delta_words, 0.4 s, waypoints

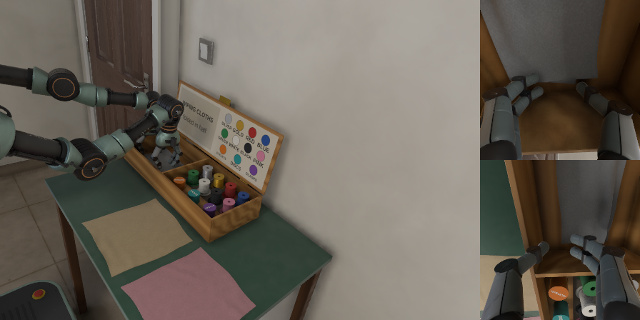R -198 640 1020, -6 100 6, 75 0 66, 32, tips 0 -26 145, 12 24 146, -12 24 147. L -305 705 1221, -10 99 10, -82 -2 -57, 55, tips 0 34 145, 12 -40 146, -12 -34 146. Base. Camera 736, 6 50 86, 99 -13 0

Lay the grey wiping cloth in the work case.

R right 0 open 1t500500500i500500500m500501500 L left 4 near 5 tipleft 1 open 11t500508501i500499501m500494500 B500500500
